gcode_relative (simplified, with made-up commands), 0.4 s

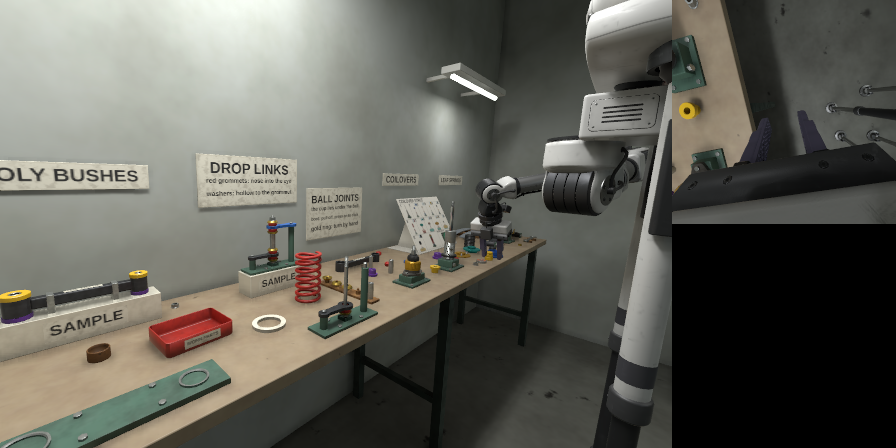R 465 -252 871, -2 -34 -94, -100 5 0, 38. Base. Camera 161 853 1119, 67 -73 -15, -74 -68 2

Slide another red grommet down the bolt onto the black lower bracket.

M100 (base) -12.4 -56.3 0.0
